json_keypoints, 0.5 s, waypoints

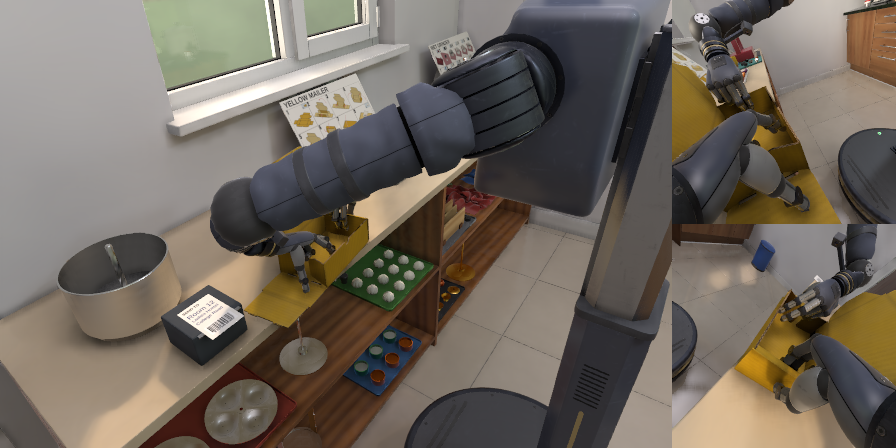R 520 -52 823, -2 9 -100, -16 98 9, 7, tips 15 36 122, 23 59 124, 6 57 124, -10 44 59, -21 40 56. L 453 134 815, -37 -22 -90, -5 98 -22, 96, tips 15 12 123, 24 -98 126, 6 -106 125, -10 -40 66, -23 -38 60. Base. Camera -120 715 1433, 56 -64 -52, -78 -62 -8
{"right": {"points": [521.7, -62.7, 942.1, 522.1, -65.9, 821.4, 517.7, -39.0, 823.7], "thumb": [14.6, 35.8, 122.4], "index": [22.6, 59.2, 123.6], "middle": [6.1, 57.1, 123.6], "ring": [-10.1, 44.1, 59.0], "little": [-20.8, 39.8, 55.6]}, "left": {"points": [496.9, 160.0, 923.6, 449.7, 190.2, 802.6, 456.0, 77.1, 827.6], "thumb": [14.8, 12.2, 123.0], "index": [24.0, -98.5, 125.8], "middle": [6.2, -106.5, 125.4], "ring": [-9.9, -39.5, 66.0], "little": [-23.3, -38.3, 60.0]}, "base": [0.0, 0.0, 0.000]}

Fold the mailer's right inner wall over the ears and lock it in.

{"right": {"points": [522.6, -63.9, 937.2, 520.7, -64.7, 816.8, 517.7, -45.0, 818.3], "thumb": [16.0, 43.3, 120.0], "index": [22.7, 56.6, 123.3], "middle": [6.2, 51.9, 121.7], "ring": [-10.1, 44.1, 57.3], "little": [-21.3, 40.6, 52.4]}, "left": {"points": [505.0, 161.8, 914.1, 441.2, 191.3, 800.9, 450.1, 78.3, 825.9], "thumb": [14.8, 12.5, 122.5], "index": [26.3, -100.6, 125.2], "middle": [6.6, -106.3, 124.8], "ring": [-9.9, -40.5, 68.5], "little": [-24.4, -38.1, 60.5]}}
